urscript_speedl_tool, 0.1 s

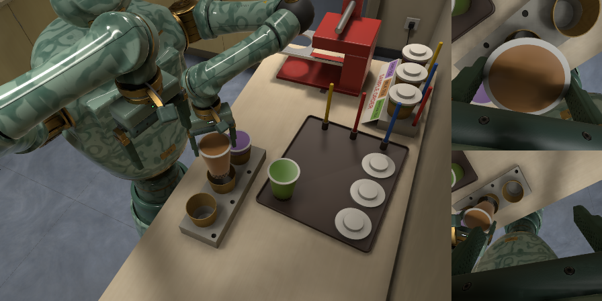R -166 467 419, 0 100 0, -67 0 -75, 110. L -105 708 604, 2 100 -9, -97 -1 -24, 91. Base. Camera 936, -8 77 64, 99 11 0

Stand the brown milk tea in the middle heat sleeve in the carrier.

speedl(in_tool([0.000, 0.000, 0.000, 0.00, 0.00, 0.00]), a=5) # right
rq_move(0) # right
speedl(in_tool([-0.013, -0.005, 0.125, 0.00, 0.00, 0.00]), a=5) # left
rq_move(57) # left
set_base([0.000, 0.000, 0.00])
